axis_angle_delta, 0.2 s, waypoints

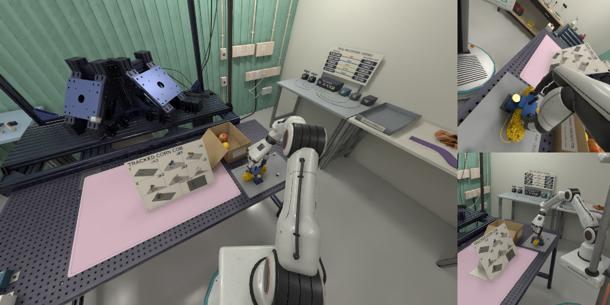R 632 -34 100, 4 3 -100, -44 90 1, 45, tips 20 20 177, 21 110 178, 9 64 89, -15 61 80, -31 59 72. Base. Camera 22 154 849, 71 -2 -70, -3 -100 0

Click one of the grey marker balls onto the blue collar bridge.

position: 0.0 -0.1 0.0; rotation: 0.54 -0.83 -0.11 1.2; gripper: 4.6; thumb: 0.1 -0.1 0.0; index: 0.1 0.2 0.1; middle: 0.0 0.0 0.4; ring: 0.0 -0.2 0.4; little: 0.1 -0.2 0.4
base: 0.0 0.0 0.0
